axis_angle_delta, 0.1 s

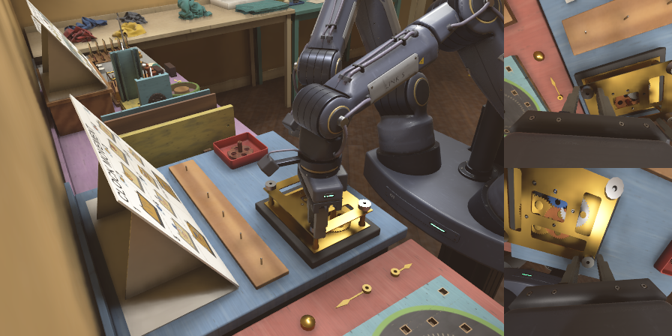R 387 -129 78, 0 0 -100, 40 -92 0, 32. L 500 27 80, -1 0 -100, -37 -93 0, 32. Base. Camera 835 442 553, -38 -74 -55, -87 48 -5

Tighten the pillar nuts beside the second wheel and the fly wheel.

right position: 0.0 0.0 0.0; rotation: -0.17 -0.02 -0.99 0.1; gripper: 0.0
left position: 0.0 0.0 0.0; gripper: 0.0
base: 0.0 0.0 0.0
